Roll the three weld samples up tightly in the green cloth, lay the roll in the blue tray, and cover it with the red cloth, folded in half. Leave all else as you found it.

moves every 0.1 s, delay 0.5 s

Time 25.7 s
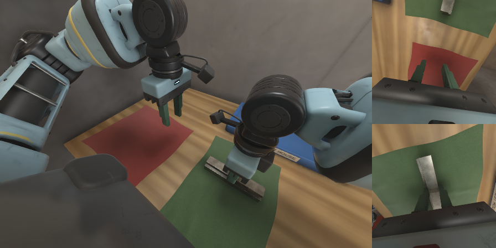C542 R530579289500600499560501580025e591524242 L490557319500600500439500421040e418523336

hold
hold
hold
hold
hold
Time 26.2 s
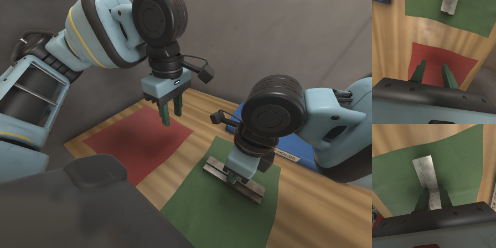C542 R530579289500600499560501580025e591524242 L490557319500600500439500421040e418523336

hold
hold
R499495499
R498492498
R495493494500499500500
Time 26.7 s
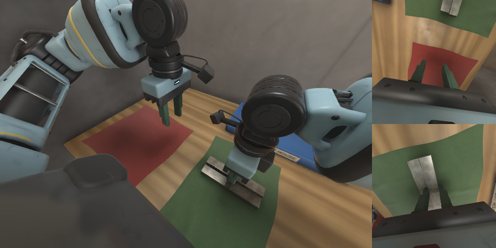C542 R530579289500600499561501580025e591524242 L490557319500600500439500421040e418523336

R492496490
R491499489500499500500
R492502490500499500500
R495504494
R498504498
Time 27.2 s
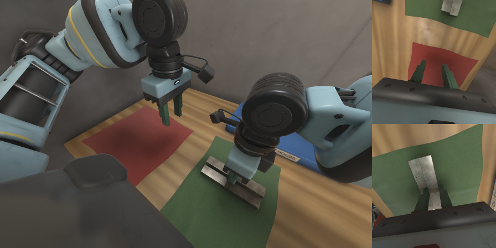C542 R529578288500600499560501580025e591523242 L490557319500600500439500421040e418523336

R500502500
hold
hold
R500501500500499500511
hold
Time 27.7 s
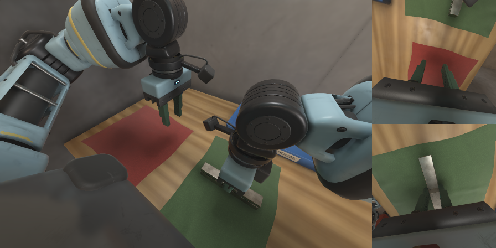C542 R526579284500600499559501581025e590524242 L490557319500600500439500421040e418523336

R500501500500500500500
hold
R500504500
R500509500
R500512500
R500511500
